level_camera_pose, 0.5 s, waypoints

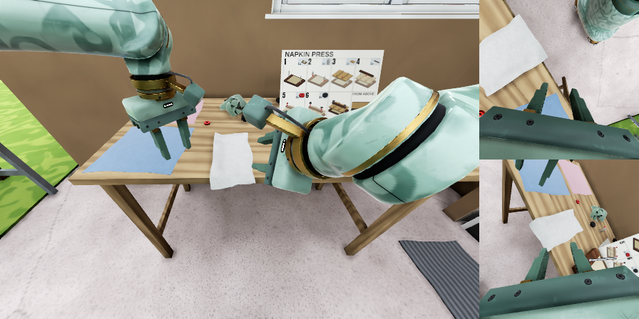R 44 203 248, -34 62 70, 23 -67 71, 43. L -144 220 290, 0 100 -1, -66 -1 -75, 43. Base. Head -3 41. Camera 361, 0 66 75, 100 0 0
R511551312466562570523433571043 L464555322500600499434499425043 B500500500 E500500

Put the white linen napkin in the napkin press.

R520556307485571569499430571043
